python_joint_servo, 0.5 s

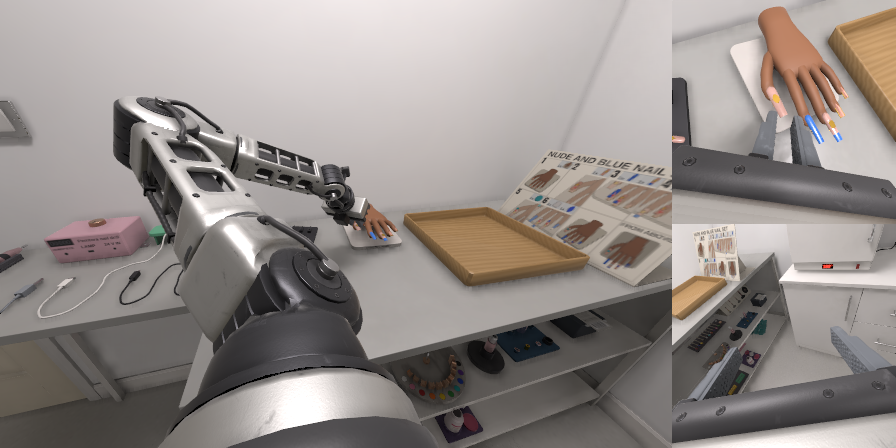R joints -4 60 47 135 -85 75 0, 379 -301 242, 76 49 -42, 55 -84 0, 110. L joints 55 134 -77 117 -109 34 56, 239 653 102, 46 49 -74, 76 -65 4, 18. Torso joints 312. Base. Head 78 27. Camera 59 89 395, 19 87 -45, 98 -21 0
right.servo_j([-0.069, 1.050, 0.812, 2.349, -1.484, 1.302, -0.003])
right.gripper.move(0.110)
left.servo_j([0.955, 2.342, -1.350, 2.036, -1.909, 0.598, 0.978])
left.gripper.move(0.018)
torso.move(0.312)
base.move(0.000, 0.000, 0.000)
head.move(1.360, 0.471)

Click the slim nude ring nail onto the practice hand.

right.servo_j([-0.071, 1.048, 0.812, 2.349, -1.485, 1.302, -0.005])
left.servo_j([1.189, 2.359, -1.451, 1.767, -1.192, 0.741, -0.143])
